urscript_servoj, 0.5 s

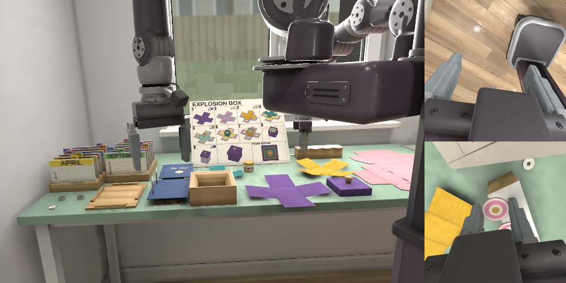R joints 17 79 16 45 -2 37 -66, 557 -342 62, 4 -3 -100, 78 -62 5, 39. L joints 48 27 25 127 -25 0 -23, 232 381 207, 0 0 -100, 0 -100 0, 94. Torso joints 829. Base. Camera -324 535 375, 87 -43 -23, -45 -89 -3
servoj([0.2904, 1.3770, 0.2860, 0.7934, -0.0370, 0.6386, -1.1569]) # right
rq_move(150) # right
servoj([0.8440, 0.4799, 0.4450, 2.2143, -0.4449, 0.0022, -0.3991]) # left
rq_move(0) # left
set_torso([0.829])
set_base([0.000, 0.000, 0.0000])

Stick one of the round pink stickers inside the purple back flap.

servoj([0.2613, 1.1813, 0.4522, 0.9804, -0.1946, 0.3743, -0.9808]) # right
rq_move(160) # right
servoj([0.8439, 0.4807, 0.4433, 2.2151, -0.4448, 0.0023, -0.3991]) # left
